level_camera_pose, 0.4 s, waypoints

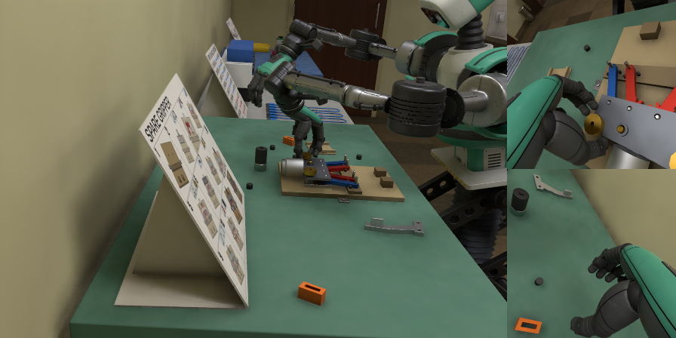R 68 318 1439, 0 100 1, -86 1 -50, 67, tips 15 6 125, 21 88 126, 4 88 126, -12 88 122, -28 90 109. L 154 394 1200, 0 100 -1, -67 -1 -74, 40, tips 16 -19 124, 23 -75 125, 6 -74 125, -10 -40 63, -21 -39 57. Base. Camera 446, 2 35 94, 100 -5 0
R517580610500600501414501450067t500500500i500500500m500500500r500500500l500500500 L539598550500600499433499426040t500500500i500500500m500500500r500500500l500500500 B500500500

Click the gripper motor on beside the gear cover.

R517580610500600501414501450066t500501500i500499500 L538596550500600499433499426040t499501500i500499500r500500503l500500502
